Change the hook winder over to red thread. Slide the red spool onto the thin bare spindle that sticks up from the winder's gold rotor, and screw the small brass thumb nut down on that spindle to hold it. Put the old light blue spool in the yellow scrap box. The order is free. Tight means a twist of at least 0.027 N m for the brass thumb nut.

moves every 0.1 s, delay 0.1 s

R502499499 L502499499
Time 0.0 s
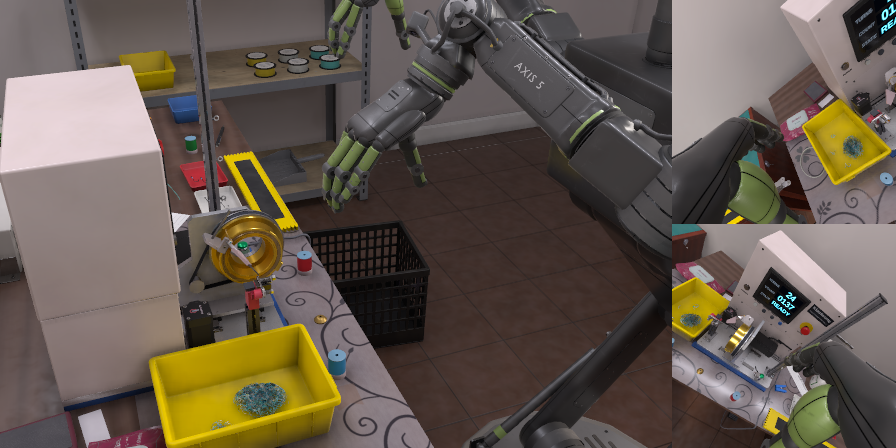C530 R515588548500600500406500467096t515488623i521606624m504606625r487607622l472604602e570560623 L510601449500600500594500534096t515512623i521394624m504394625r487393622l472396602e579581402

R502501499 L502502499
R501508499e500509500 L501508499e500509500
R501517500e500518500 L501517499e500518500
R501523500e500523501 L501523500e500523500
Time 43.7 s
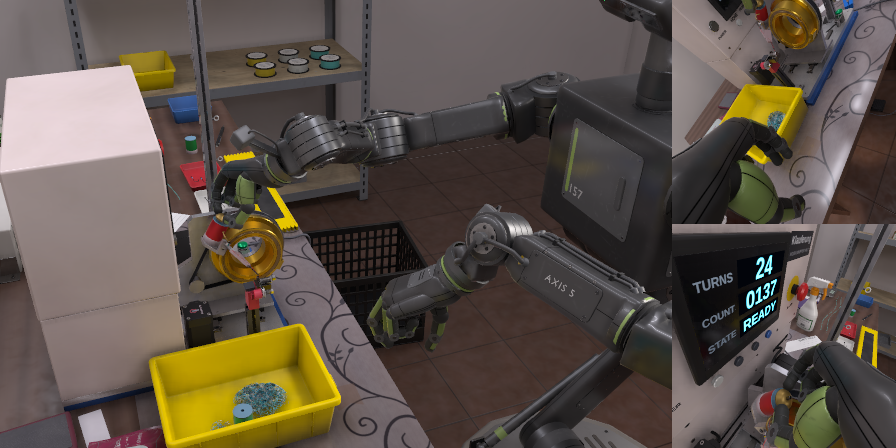C530 R452643500456587480448494585009t517530606i518563609m506545566r490542558l478541553e519632551 L524664451500600500596500473042t515481625i524424626m506424626r490460566l479461560e597620386

Rt500499500i500501500
Rt500496501i500503500
R501499500t499494500i499505499
Rt499495500i499507499m500499504r500500502l500500502
Rm500500505
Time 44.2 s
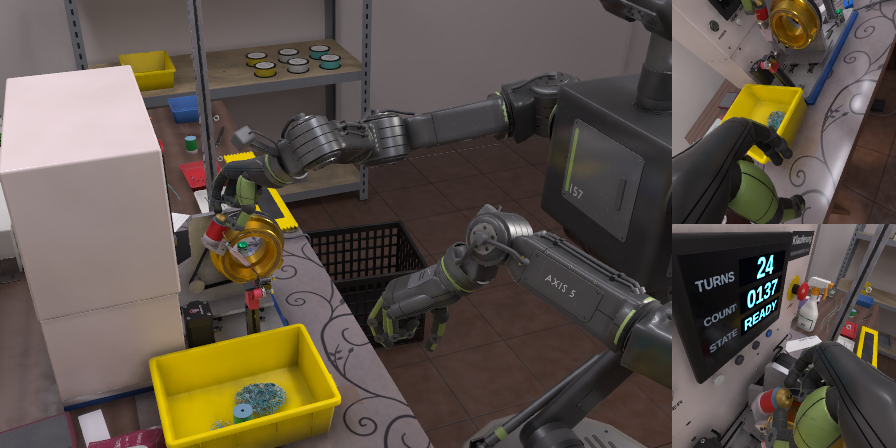C530 R452643500456588480448494585016t517525607i517568608m506545566r490542559l478541554e519632551 L524664451500600500596500473042t515481625i524424626m506424626r490460566l479461560e597620386

Rt500499500i500502500m500500506l501498503
R501498501m500500505r500500502l501498503
R502496502500500501500i500499500l501499503
R504494502501501503500r500500502
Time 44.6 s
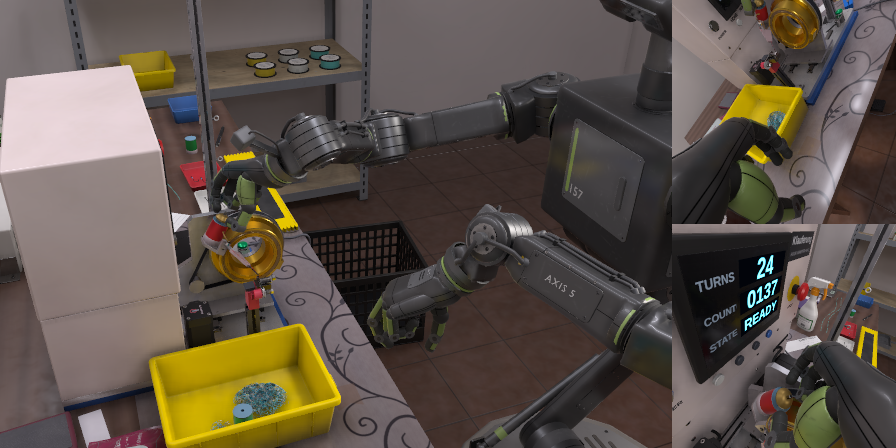C530 R453643500456588480448494585019t517524607i517571608m506544573r490542562l479539558e519632551 L524664451500600500596500473042t515481625i524424626m506424626r490460566l479461560e597620386

R506490503501501504500r500500502l500500502
R508486503500501503500
R510482503500501502500r500499501e498489504
R511481503r500499501e496474510
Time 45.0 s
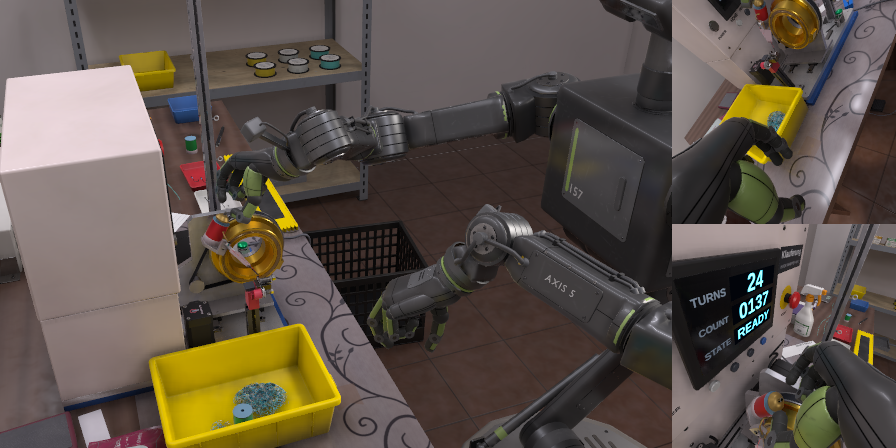C530 R455638501452586481450491586019t517524607i517571608m506544574r490542564l478539560e519631552 L524664451500600500596500473042t515481625i524424626m506424626r490460566l479461560e597620386

R509485504e497474512
R506490504r500499501e498482506
R503495502
hold
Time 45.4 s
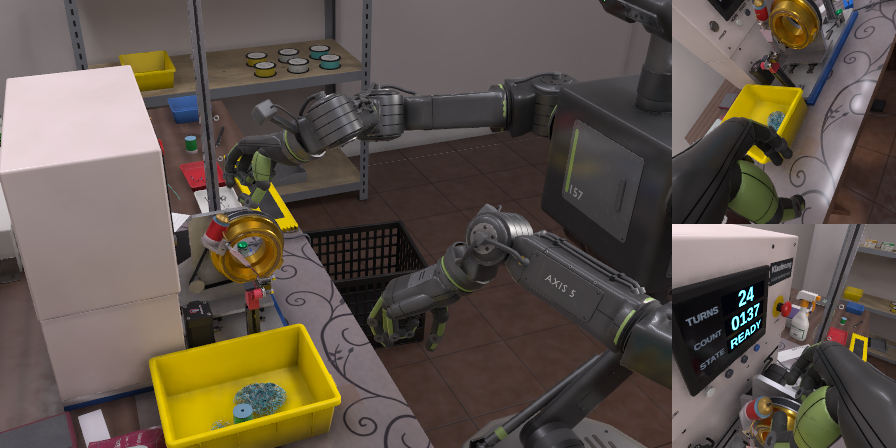C530 R458633502451585482450490586019t517524607i517571608m506544574r490541566l478539560e517622556 L524664451500600500596500473042t515481625i524424626m506424626r490460566l479461560e597621386

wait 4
R501499501
hold
hold
Rt501499501i500501502
Rt501494508i498508510
Rt501482516i498521516
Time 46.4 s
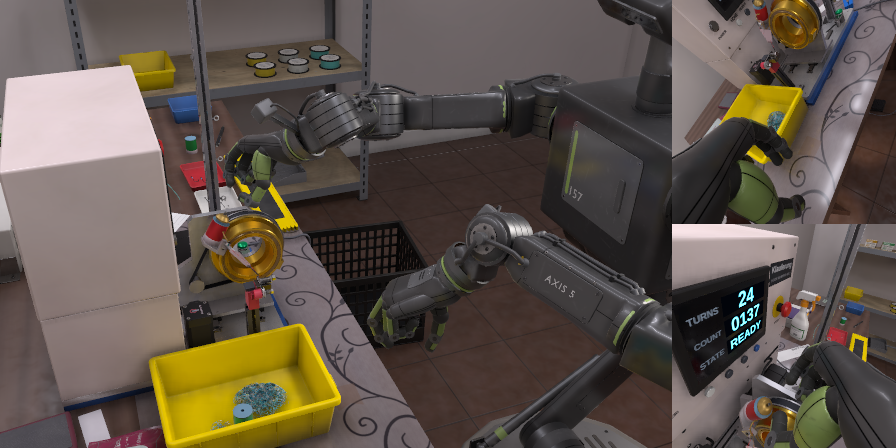C530 R458633502451585481450490586019t517523607i517571609m506544574r490540566l478539560e517621556 L524664451500600500596500473042t515481625i524424626m506424626r490460566l479461560e597621386

Rt501472515i499527512
Rt499473507i501520505
R501499501t498484501i501512500
Rt497492499
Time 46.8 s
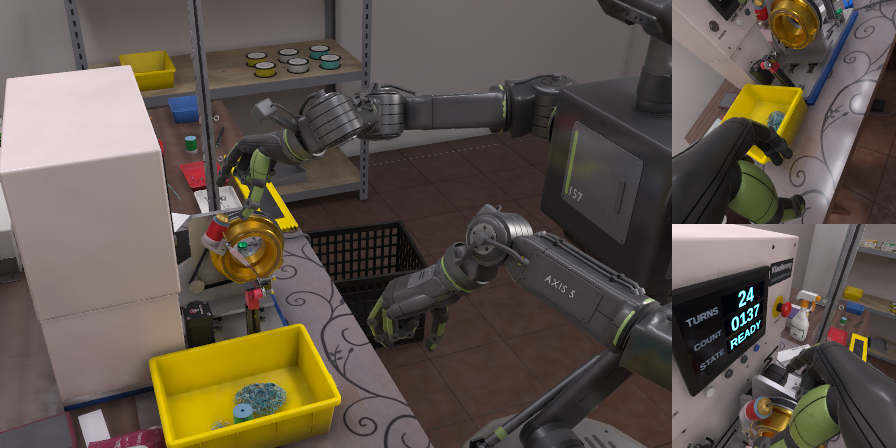C530 R458633502451585481450490586056t518500624i515598625m506544574r490540566l478539560e517621556 L524664451500600500596500473042t515481625i524424626m506424626r490460566l479461560e597621386

Ri500502499
hold
hold
hold
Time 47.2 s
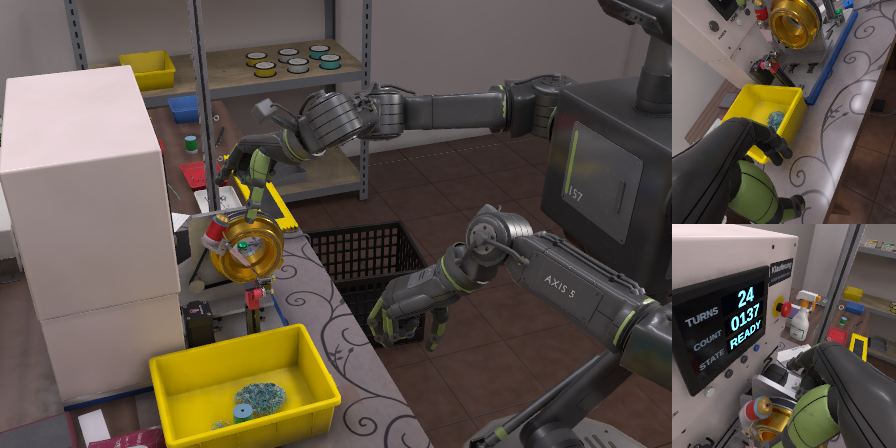C530 R458633502451585481450490586070t515488623i515602625m506544574r490540566l478539560e517621556 L524664451500600500596500473042t515481625i524424626m506424626r490460566l479461560e597621386

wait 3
R501499501507487502500t500512501i500494500
R500500501515473505500t500517501i500489500
R500500502520465507500t500515501i500489500e502499540
R500500502523460508500t500513500i500489500
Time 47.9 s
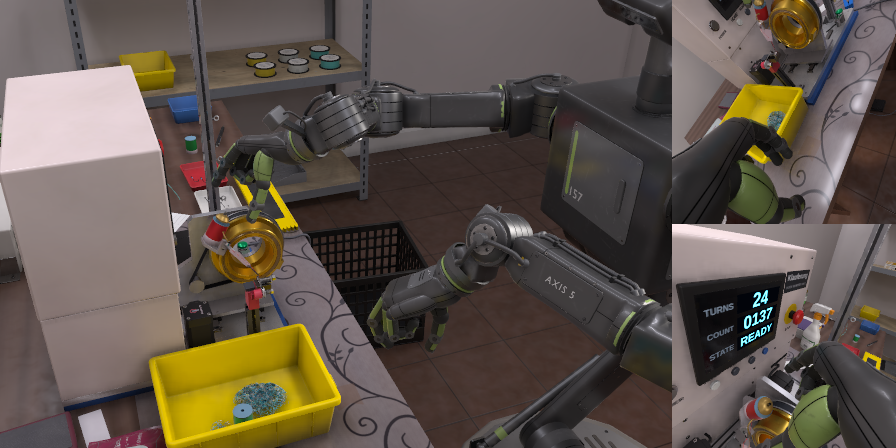C530 R458633501452586482434479572056t515498624i515594626m506544574r490540566l478539560e517622562 L524664451500600500596500473042t515481625i524424626m506424626r490460566l479461560e597621386

R500500501524457508500t500513500i500488500
R501502501524456508500t500512500i500488500e510496547
R501499501524456508500t500511500i500488500
R501499501524456508500t500501500i500499500
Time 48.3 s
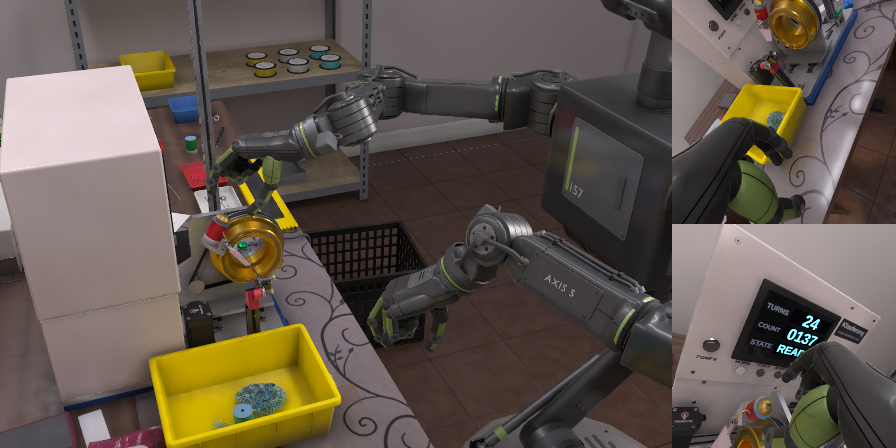C530 R458633502452586482412452509032t515515624i515579625m506544574r490540566l478539560e520620582 L524664451500600500596500473042t515481625i524424626m506424626r490460566l479461560e597620386

R500498500522459508500t500503499i500495499m500500499r500500499l501500499
R500499501520462507500t500502500i499496500m500500501r500500501l501500500e511483522
R500500501518465506500t500503500
R500498501516469505500t500503500i500498500m500500501r500500501
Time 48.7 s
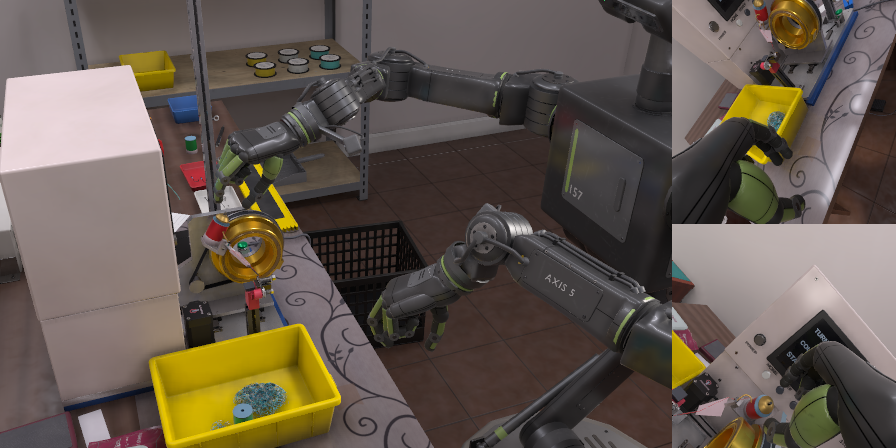C530 R458633502452586483435452441023t515520624i515573625m506544574r490540566l479539559e525616595 L524664451500600500596500473042t515481625i524424626m506424626r490460566l479461560e597621386

R501498500515472505500t500503500i500496499r500500499
R501497500515472505500i500499500r500500499
R501498500515472505500t500502500i500496500m500500499l500500499
R501498499515472506500t500500501i500501500m500499500l499500500
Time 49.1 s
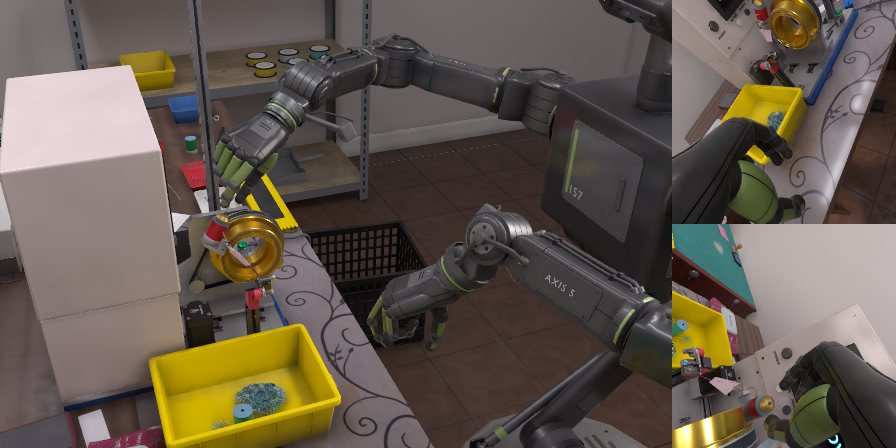C530 R458633502452586482472466410019t515523624i515570625m506544574r490540566l479539560e526611596 L524664451500600500596500473042t515481625i524424626m506424626r490460566l479461560e597621386

R502499499516470506500i500501500m500500501l499500500e489509478
R502498499519465507500m500500501l500500501
R502499500522461507500t500500499l501500500
R502497500520463507500t500500499
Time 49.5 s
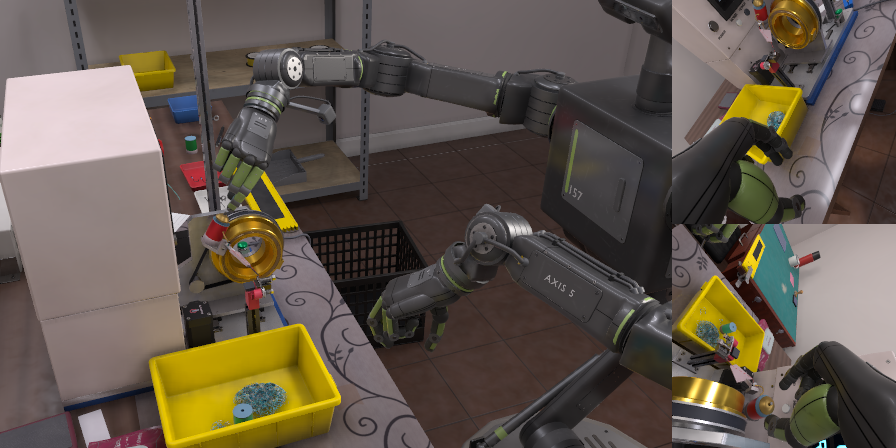C530 R458633502452586482518489402019t515523625i515570625m506543575r490540566l478539560e522613587 L524664451500600500596500473042t515481625i524424626m506424626r490460566l479461560e597621386

R502498500517469506500
R500501500510483504500
R498505499
R496508500
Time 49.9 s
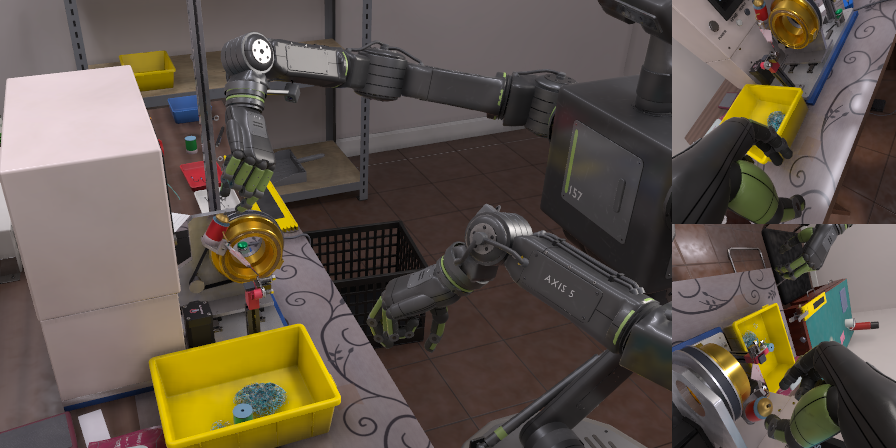C530 R458633501452586481558515420019t515523624i515570625m506543575r490540566l479539560e519609573 L524664451500600500596500473042t515481625i524424626m506424626r490460566l479461560e597621386

R495509499
R495509499
R496508498
R497507498
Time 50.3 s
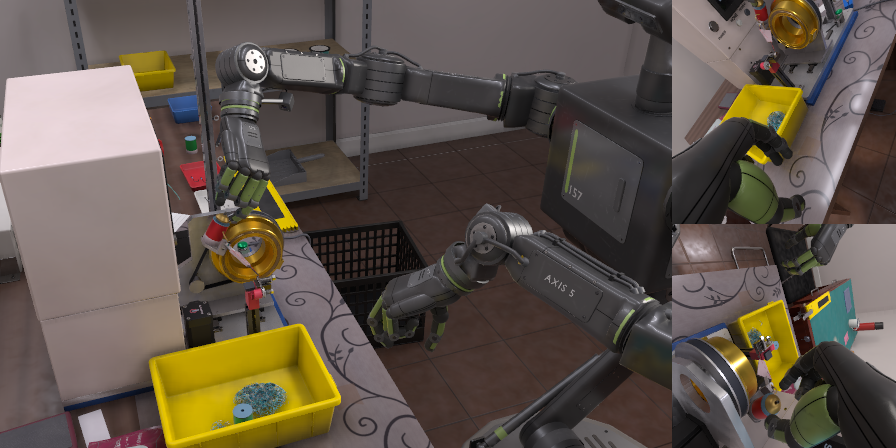C530 R456637501452586482558515420019t515523624i515570625m506543575r490540566l479539560e519611571 L524664451500600500596500473042t515481625i524424626m506424626r490460566l479461560e597621386

R497505499
R499502500
hold
hold
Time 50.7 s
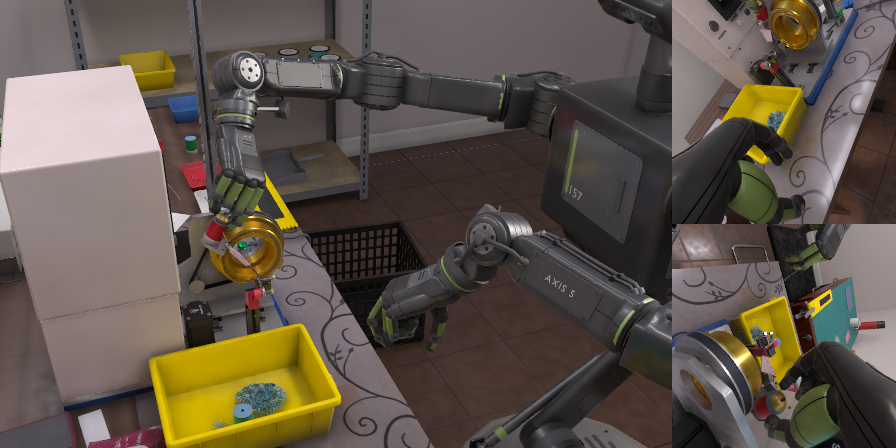C530 R454640500452586482557515420019t515523624i515570625m506543575r490540566l479539560e518612569 L524664451500600500596500473042t515481625i524424626m506424626r490460566l479461560e597621386

R501499501i500499500
Rt500504500i500495500
R502498501
Rt500504500i500495500
Rt500503500i500495500
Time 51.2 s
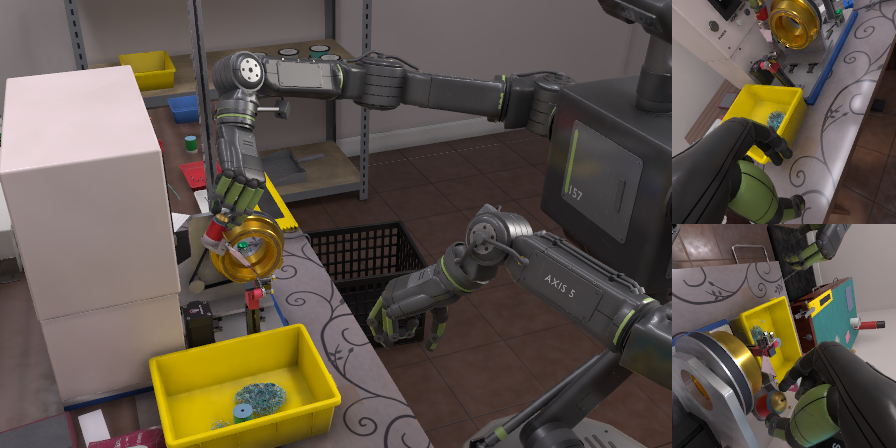C530 R454640500452586482557515419014t515526624i515567625m506543575r490540566l479539560e518612569 L524664451500600500596500473042t515481625i524424626m506424626r490460566l479461560e597621386

Rt500503500i500495500
R501499500499502500500t500503501i500499500
R501499500493512498500t500504500
R501500501486524495500t500503499i501494498m500500499
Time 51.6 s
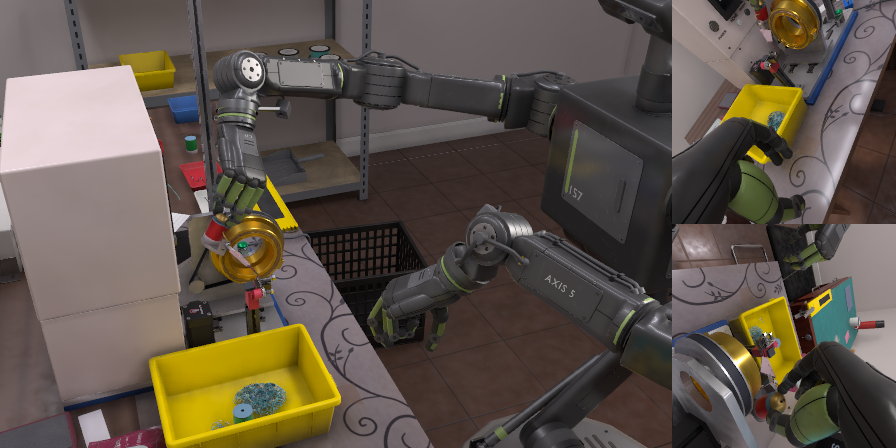C530 R454640500452586482556515419010t515528625i515564626m506543575r490540566l479539560e518612570 L524664451500600500596500473042t515481625i524424626m506424626r490460566l479461560e597621386

R501500501481534493500t500507497i501489497m500500497r500500498l500500498e507511538
R501500500479539493500t501510497i502486496r500500497
R501499501480536494500m500500497r500500497l501500497
R500499502482532495500m500500497r500500497
